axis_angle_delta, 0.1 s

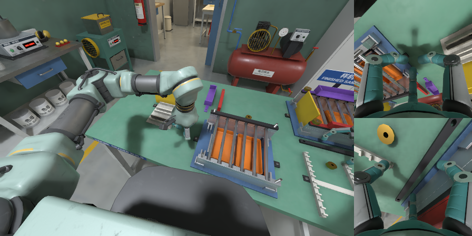R 497 -617 842, 0 0 -100, 99 -17 0, 109, tips 0 -63 147, 54 31 146, -54 31 146. L 420 45 901, 11 -1 -99, 18 98 1, 23, tips 0 20 133, 17 -10 132, -17 -10 132. Base. Camera 103 13 1334, 65 13 -75, 19 -98 0

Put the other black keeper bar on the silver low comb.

right position: -0.1 0.0 -0.7; thumb: 0.0 0.1 -0.1; index: 0.0 0.0 0.0; middle: 0.0 0.0 0.0
left position: 0.0 0.0 0.0; gripper: 2.3; thumb: 0.0 0.0 -0.1; index: 0.0 0.0 0.0; middle: 0.0 0.0 0.0
base: 0.0 0.0 0.0
